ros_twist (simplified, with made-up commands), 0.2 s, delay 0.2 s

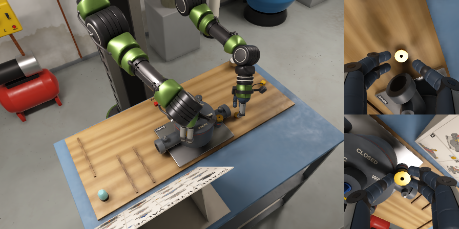R 650 -63 153, 0 0 -100, 70 -72 0, 21, tips 0 -20 146, 12 19 147, -12 17 147. L 614 203 62, 0 0 -100, 83 -55 0, 36, tips 0 27 145, 12 -26 146, -12 -26 147. Base. Camera 1060 -338 903, -54 28 -79, 52 86 -5

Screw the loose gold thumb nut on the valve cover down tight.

right_twist: {linear: {x: -0.002, y: -0.001, z: 0.001}, angular: {x: 0.00, y: 0.01, z: -0.17}}
right_gripper: {position: 0.002}
right_thumb: {thumb_x: 0.000, thumb_y: 0.004, thumb_z: -0.005}
right_index: {index_x: 0.000, index_y: -0.006, index_z: -0.002}
right_middle: {middle_x: 0.000, middle_y: -0.004, middle_z: -0.008}
left_twist: {linear: {x: 0.000, y: 0.000, z: 0.000}, angular: {x: 0.00, y: 0.00, z: 0.00}}
left_gripper: {position: 0.036}
left_thumb: {thumb_x: 0.000, thumb_y: 0.000, thumb_z: 0.000}
left_index: {index_x: 0.000, index_y: 0.000, index_z: 0.000}
left_middle: {middle_x: 0.000, middle_y: 0.000, middle_z: 0.000}
cmd_vel: {linear: {x: 0.000, y: 0.000}, angular: {z: 0.00}}
